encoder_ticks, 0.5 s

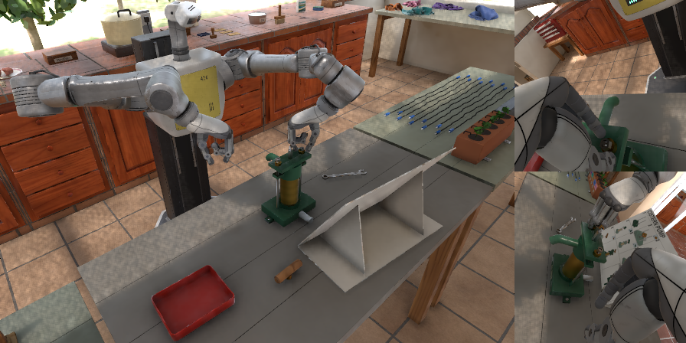R joints 101 82 -79 114 118 -56 -7, 594 -227 265, -1 0 -100, 51 86 0, 12, tips 15 31 135, 17 71 136, 7 47 80, -11 43 71. L joints 97 32 -65 59 132 -102 -82, 659 35 221, 0 0 -100, 75 66 0, 10, tips 15 -32 134, 16 -70 135, 7 -47 80, -11 -43 71. Torso joints 594. Base. Camera 1269 -652 765, -63 53 -57, 65 76 -3
3194,2979,1152,3347,3389,1406,1970,12,15,31,135,17,71,136,7,47,80,-11,43,71,3150,2416,1314,2721,3552,887,1115,10,15,-32,134,16,-70,135,7,-47,80,-11,-43,71,594,0,0,2048

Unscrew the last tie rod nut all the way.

3193,2979,1152,3347,3389,1406,1970,12,15,31,135,16,70,136,7,47,79,-11,44,71,3149,2420,1315,2727,3551,893,1117,3,17,-36,134,17,-63,136,6,-47,80,-11,-44,70,594,0,0,2048
